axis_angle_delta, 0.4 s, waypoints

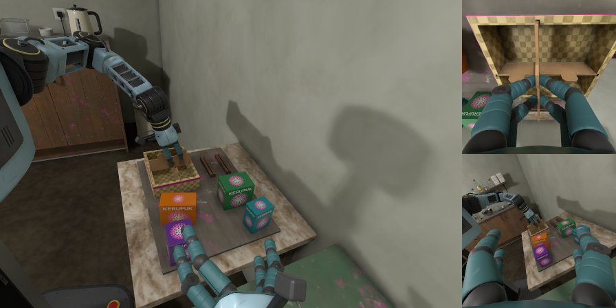R 503 -161 1055, -10 98 -16, 93 4 -36, 112, tips 19 -66 131, 19 66 131, -19 66 131, -19 -66 131. L 393 325 862, 25 7 -96, -29 96 0, 0, tips 19 5 130, 19 -7 130, -19 -7 131, -19 6 130. Base. Camera 452 -352 1360, 16 80 -57, 99 -13 10

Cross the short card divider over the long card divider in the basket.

right rotation: 0.41 -0.91 0.03 0.1
left position: 0.0 0.0 -0.5; rotation: -0.61 -0.27 -0.75 0.4; thumb: 0.0 -2.3 -1.4; index: 0.0 3.4 -2.5; middle: 0.0 3.6 -2.7; ring: 0.0 -3.2 -2.5
base: 0.0 0.0 0.0
